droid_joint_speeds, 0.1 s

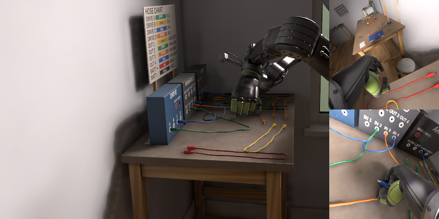R joints 110 71 -123 135 -133 61 -87, 416 -246 -3, 3 18 -98, 98 -22 -1, 13, tips 17 27 106, 17 67 108, 6 43 75, -10 40 66, -21 39 60. L joints 137 45 -125 126 -88 104 -17, 399 282 137, 24 0 -97, 1 -100 0, 9, tips 18 -30 107, 18 -64 108, 7 -43 74, -10 -40 66, -21 -39 59. Torso joints 255. Base. Camera 201 1483 504, 32 -91 -26, -95 -32 -7

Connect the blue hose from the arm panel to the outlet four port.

[0.00, 0.00, 0.00, 0.00, 0.00, 0.00, 0.00, 0.91, 0.000, 0.054, -0.007, 0.004, -0.051, -0.004, 0.000, 0.000, 0.000, 0.000, 0.000, 0.000, 0.000, 0.000, 0.000, 0.00, 0.00, 0.00, 0.00, 0.00, 0.00, 0.00, 0.91, 0.000, 0.000, 0.000, 0.000, 0.000, 0.000, 0.000, 0.000, 0.000, 0.000, 0.000, 0.000, 0.000, 0.000, 0.000, 0.000, 0.000, 0.000, 0.00]
